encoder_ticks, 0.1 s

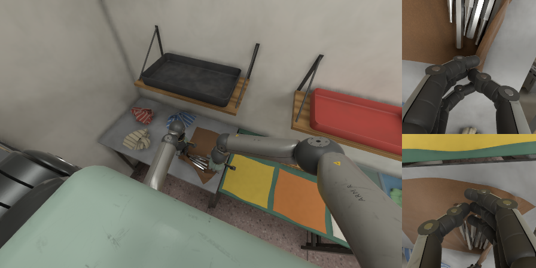R joints 70 -5 -118 73 -53 -22 -12, 467 82 60, 19 6 -98, -98 1 -19, 0, tips 0 -7 144, 23 3 146, 0 8 147, -23 3 146. L joints 2 0 12 92 -9 -95 -3, 470 300 60, 0 0 -100, -100 0 0, 0, tips 0 7 145, 23 5 143, 0 -9 148, -23 6 143. Torso joints 869. Base. Head 23 54. Camera 122 30 845, 53 22 -82, 39 -92 0
2843,1996,704,2881,1442,1794,1913,0,0,-7,144,23,3,146,0,8,147,-23,3,146,2072,2044,2179,3099,1948,972,2017,0,0,7,145,23,5,143,0,-9,148,-23,6,143,869,0,0,2048,2307,2667

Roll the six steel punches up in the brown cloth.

2832,1986,723,2866,1412,1817,1938,20,0,-22,145,23,20,147,0,20,147,-23,19,147,2065,2046,2174,3106,1950,970,2021,0,0,-8,136,23,5,142,0,5,143,-23,7,143,869,0,0,2048,2305,2666
